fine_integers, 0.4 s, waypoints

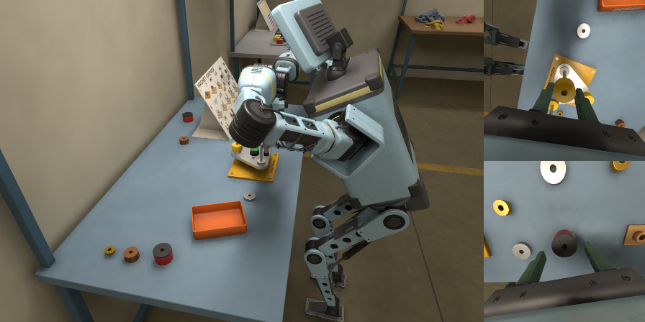R 368 -196 64, 0 -1 -100, 30 -95 1, 74. L 350 156 204, 0 0 -100, 98 22 0, 41. Base. Camera 91 1171 774, 26 -79 -56, -95 -31 -1
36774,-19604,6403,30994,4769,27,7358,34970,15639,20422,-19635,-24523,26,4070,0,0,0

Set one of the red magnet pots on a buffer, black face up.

36938,-19558,3013,31051,4778,-75,7358,35083,15715,19270,-19635,-24523,24,3042,10,13,-2
